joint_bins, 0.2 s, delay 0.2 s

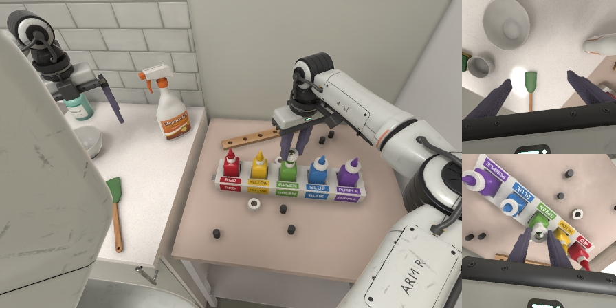R joints 107 41 -104 75 -77 88 4, 563 -277 1011, 4 3 -100, -48 88 1, 37. L joints 110 38 -93 73 -78 104 -104, 537 261 1098, 0 0 -100, 64 -77 0, 128. Torso joints 369. Base. Camera 98 -192 1538, 64 12 -76, 12 -99 -6

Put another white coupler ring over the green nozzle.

125 129 127 129 126 124 129 46 128 128 128 128 128 128 128 255 128 128 128 128
